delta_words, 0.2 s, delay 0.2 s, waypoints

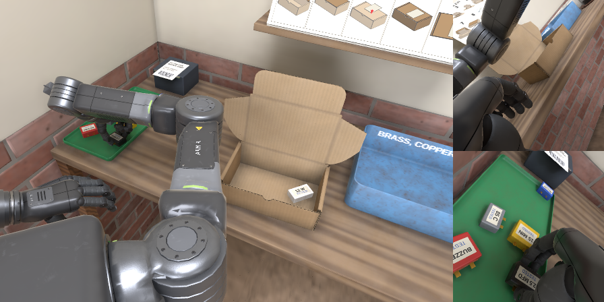R -286 595 690, 0 100 0, 53 0 85, 25, tips 15 27 124, 24 67 125, 6 66 125, -10 40 63, -21 40 58. L -246 552 393, 40 85 34, -81 50 -31, 60, tips 15 -10 125, 21 -84 125, 4 -84 125, -13 -85 121, -28 -87 109. Base. Camera 614, 3 68 74, 100 -4 0

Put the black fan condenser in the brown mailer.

R up 6 tipaway 0 close 15t502521493i499489497m500491496r500500495l500500497 L right 1 open 1t500500500i501499500m500500500r500500500l500500500 B500500500
